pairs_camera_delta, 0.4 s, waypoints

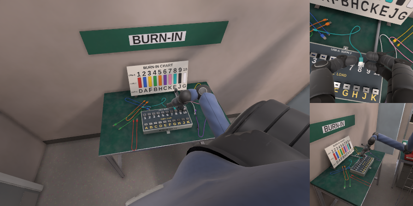R 153 12 1070, -10 19 98, 95 -26 14, 21, tips 0 -22 159, 15 21 160, -15 22 160. Base. Head -35 50. Camera 951, 0 -64 -77

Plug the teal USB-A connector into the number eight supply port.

position x=-3 y=-14 z=-13 rotation rx=+10.2 ry=+6.4 rz=+4.2 grip=-1 thumb thumb_x=+0 thumb_y=+0 thumb_z=+1 index index_x=+0 index_y=+0 index_z=+0 middle middle_x=+0 middle_y=-1 middle_z=+0 | base forward=+0 left=+0 turn_left=+0.0 | head pan=+0.1 tilt=-0.1
